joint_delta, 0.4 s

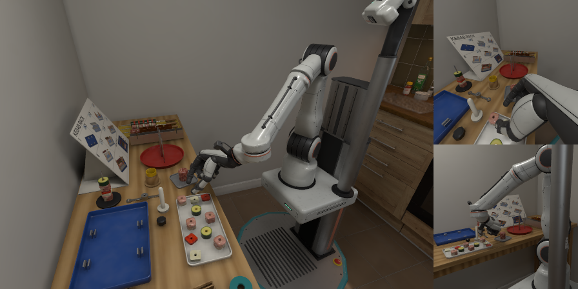R joints -22 -4 131 -81 67 147, 570 2 931, 61 -1 -79, -2 -100 0, 22, tips 22 36 176, 22 97 178, 9 62 106, -14 57 94, -30 56 85. Torso joints 397. Base. Camera 768 667 1481, -36 -80 -48, -91 40 0

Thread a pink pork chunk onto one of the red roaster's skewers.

R536579490449400583499t500500500i500500500m500500500r500500500l500500500 B500500500
